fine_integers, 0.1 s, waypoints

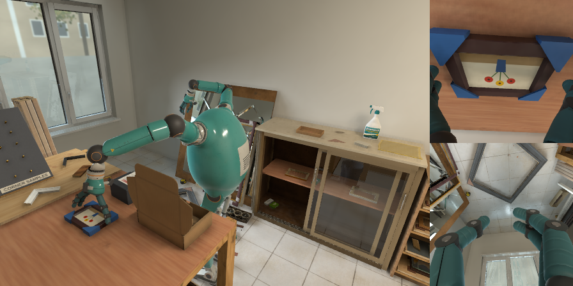R 383 -308 127, 36 -7 -93, 24 97 2, 35, tips 0 -27 146, 12 26 147, -12 26 147. L 125 808 23, 3 29 -96, -99 12 1, 126, tips 0 96 131, 12 -93 134, -12 -95 133. Base. Camera -608 1313 637, 38 -84 -38, -91 -42 2
38312,-30752,12675,3416,27502,-398,3542,0,-2670,14564,1152,2555,14691,-1151,2609,14652,12509,80803,2290,-19344,21791,2898,12610,0,9625,13081,1152,-9321,13417,-1151,-9464,13330,0,0,0

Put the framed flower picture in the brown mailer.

38298,-30759,12697,3429,27514,-357,3554,0,-2679,14562,1152,2563,14685,-1152,2592,14661,12505,80792,1312,-19303,21820,2867,12610,0,9205,13430,1151,-9246,13478,-1151,-9256,13472,-41,3,3
